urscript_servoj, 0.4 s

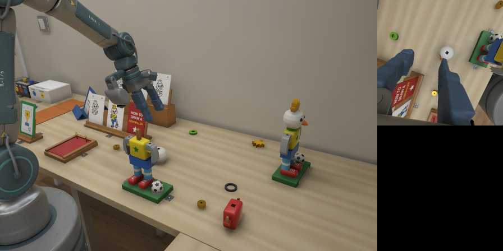R joints -38 9 118 -22 48 -79, 433 227 918, 26 -15 -95, -74 -66 -10, 56. Torso joints 28. Camera 258 -709 1329, 29 86 -43, 94 -33 -3
servoj([-0.6622, 0.1572, 2.0579, -0.3801, 0.8392, -1.3781])
rq_move(96)
set_torso([0.028])

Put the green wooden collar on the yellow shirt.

servoj([-0.5714, 0.4070, 1.7407, -0.1580, 0.8980, -1.6457])
